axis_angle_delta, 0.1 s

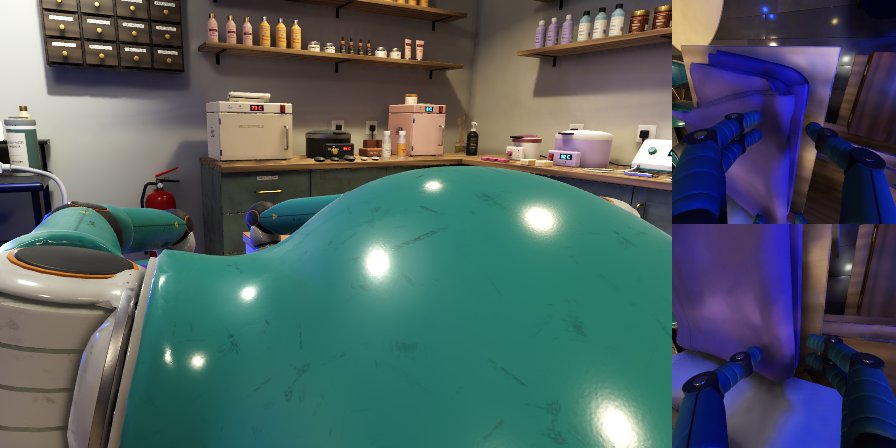R 599 -85 690, -41 -1 -91, 91 2 -41, 48, tips 0 -33 146, 12 32 147, -12 32 147. L 593 93 690, -42 -1 -91, 91 2 -42, 48, tips 0 33 145, 12 -32 147, -12 -32 147. Base. Camera -178 204 1102, 86 -45 -22, -46 -89 1

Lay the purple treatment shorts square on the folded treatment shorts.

right position: 0.2 0.1 0.2; rotation: -0.21 -0.98 0.00 1.0; gripper: 5.5; thumb: 0.0 -0.3 0.0; index: 0.0 0.4 0.0; middle: 0.0 0.3 0.0
left position: 0.2 0.1 0.2; rotation: 0.11 -0.99 0.00 1.6; gripper: 5.5; thumb: 0.0 0.3 0.0; index: 0.0 -0.3 0.0; middle: 0.0 -0.3 0.0
base: 0.0 0.0 0.0
